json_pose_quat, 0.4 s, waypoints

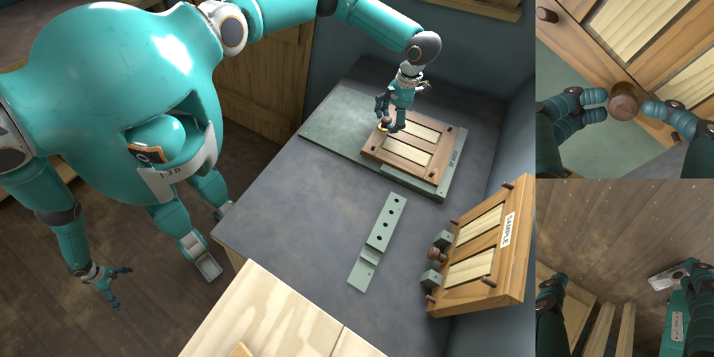R -34 -403 358, 23 4 -97, -78 61 -16, 126, tips 0 -75 146, 12 74 147, -12 74 147. L 396 539 903, 1 0 -100, 80 -61 0, 34, tips 0 26 129, 12 -25 130, -12 -25 130. Base. Camera 540 -123 1461, -39 39 -83, 72 70 -1
{"right": {"position": [-0.034, -0.403, 0.358], "rotation": [0.115, -0.442, 0.889, -0.032], "gripper": 0.126, "thumb": [0.000, -0.075, 0.146], "index": [0.012, 0.074, 0.147], "middle": [-0.012, 0.074, 0.147]}, "left": {"position": [0.396, 0.539, 0.903], "rotation": [0.001, 0.896, 0.444, 0.002], "gripper": 0.034, "thumb": [0.000, 0.026, 0.129], "index": [0.012, -0.025, 0.130], "middle": [-0.012, -0.025, 0.130]}, "base": [0.000, 0.000, 0.000]}

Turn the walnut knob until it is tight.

{"left": {"position": [0.396, 0.540, 0.902], "rotation": [0.001, 0.871, 0.492, 0.002], "gripper": 0.032, "thumb": [0.000, 0.024, 0.129], "index": [0.012, -0.023, 0.130], "middle": [-0.012, -0.023, 0.130]}}
